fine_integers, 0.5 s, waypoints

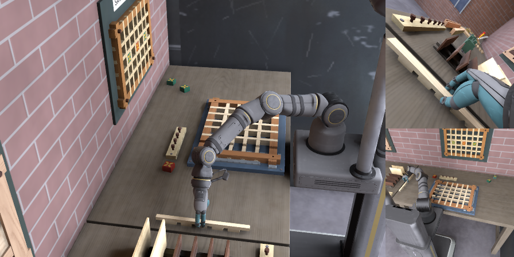R 473 450 4, 0 0 -100, 2 100 0, 12, tips 12 27 105, 18 51 106, 4 52 105. Base. Camera 285 1535 1072, 16 -83 -54, -98 -18 -2
47343,45034,427,-339,-31410,46,1166,1239,2687,10508,1798,5072,10576,350,5154,10537,0,0,0

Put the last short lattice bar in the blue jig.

46906,42770,6051,-338,-31411,45,0,1248,3066,10418,1782,4808,10499,357,5061,10482,0,-11,0
